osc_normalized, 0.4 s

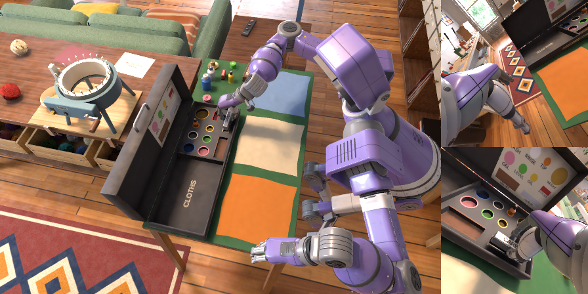R 560 -78 63, -1 0 -100, 100 -5 -1, 15, tips 15 31 124, 24 61 125, 7 60 125, -11 43 56. L 325 482 208, 0 0 -100, -100 0 0, 96, tips 15 12 123, 21 -106 124, 4 -106 125, -13 -107 122. Base. Camera 401 717 1096, 13 -53 -84, -98 -18 -4

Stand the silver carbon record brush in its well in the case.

[0.003, -0.005, -0.043, 0.000, 0.000, 0.021, 0.99, 0.000, 0.000, 0.000, 0.000, 0.000, 0.000, 0.000, 0.000, 0.000, 0.000, 0.000, 0.000, 0.000, 0.000, 0.000, 0.000, 0.000, 0.000, -1.00, 0.000, 0.000, 0.000, 0.000, 0.000, 0.000, 0.000, 0.000, 0.000, 0.000, 0.000, 0.000, 0.000, 0.000, 0.000]
